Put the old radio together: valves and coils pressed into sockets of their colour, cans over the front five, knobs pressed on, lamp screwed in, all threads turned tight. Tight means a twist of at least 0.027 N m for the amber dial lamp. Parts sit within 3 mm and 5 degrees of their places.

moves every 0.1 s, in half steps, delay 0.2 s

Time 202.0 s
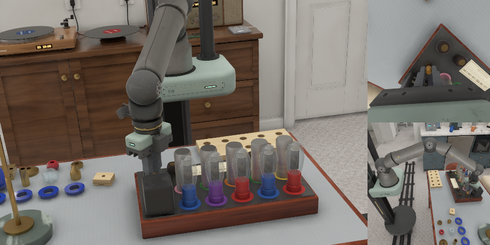C523 R473649514501600500570500572016e492558596

R500498500500560500500
hold
R500498500500504500500
R500498500500500500500
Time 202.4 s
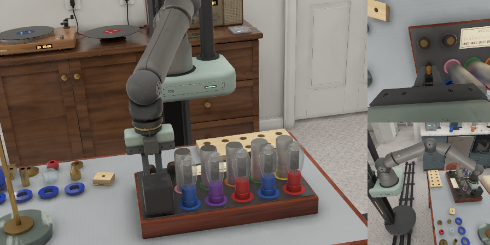C523 R473649514500600500599500514016e495560596

R500498500500500500509
hold
R500498502500492500500
R500500502500454500500
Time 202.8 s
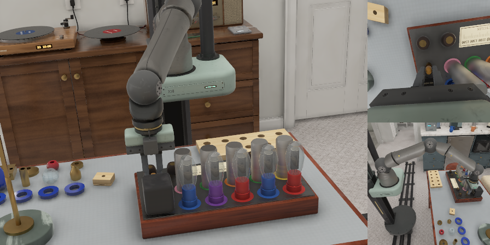C523 R473649514500600500599500512025e496560596

R500502500500416500500
R500502500500400500500
R500500500500396500500
R500498500500394500500
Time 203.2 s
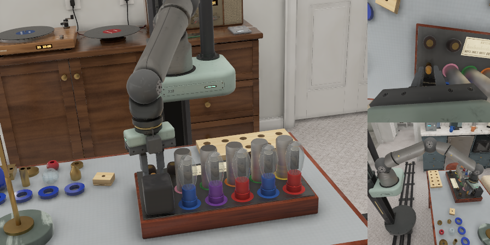C523 R473649514500600500590500544025e494559596

R500500500500396500500
R500500500500396500500e486496499
R500500500500396500500
R500500500500396500500
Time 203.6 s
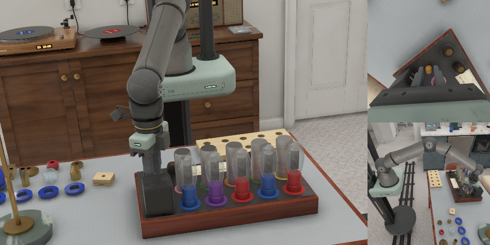C523 R473649514500600500532500595025e489556596

R500500500500396500500
R500500500500396500500
R500500500500396500500
R498500500502394500500
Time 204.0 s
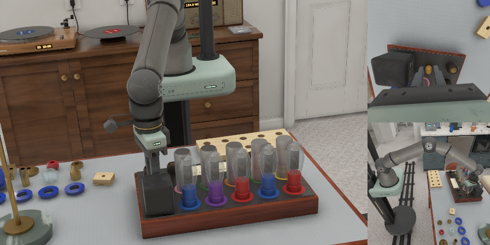C523 R473649514500600500454500589025e485555597

R500500500502396500500
R500500500500396500500
R500500500500396500500
R500500500500396500500
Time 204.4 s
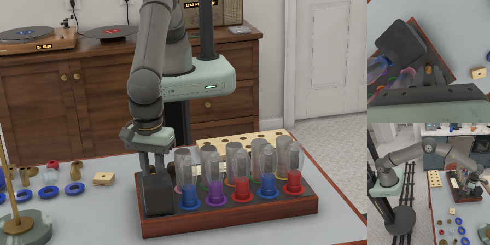C523 R473649514500600500404500529025e480555597

R500502500500396500500
R500500502500396500500
R500500500500396500500
R500500500500396500500
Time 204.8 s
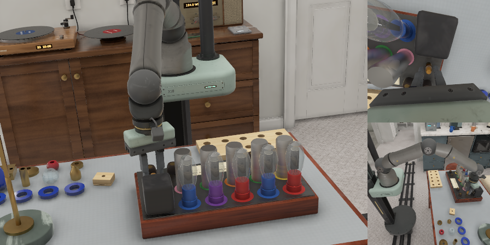C523 R473649514500600500412500452025e475555597

R500500500500396500500
R500500500500396500500
R500500500500396500500
R500500500500394500500
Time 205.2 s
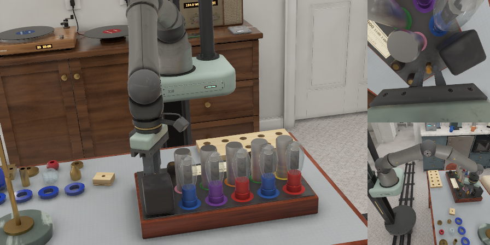C523 R473649514500600500473500404025e470555597

R500500500500400500500
R500502500500424500500
R500502500500452500500
R500502500500478500500
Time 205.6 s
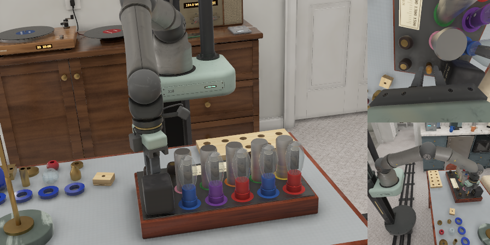C523 R473649514500600500549500413025e465556597

hold
hold
R500500500500500500497
hold
